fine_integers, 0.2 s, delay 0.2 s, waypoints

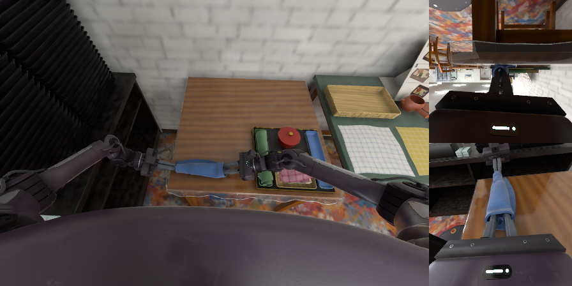R 394 -30 729, 0 88 -47, 100 0 0, 19. L 393 204 728, 0 -93 -37, 100 -4 8, 4. Base. Head 3 60. Camera 121 4 1432, 50 2 -87, 5 -100 0
39447,-3017,72944,-15575,-15585,-9421,1892,39330,20413,72813,15393,14052,-9527,395,0,0,0,511,10483

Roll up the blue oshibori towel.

39425,-3074,72967,-15615,-15598,-9347,1014,39317,20437,72800,15395,14078,-9531,423,-2,-55,-5,511,10479
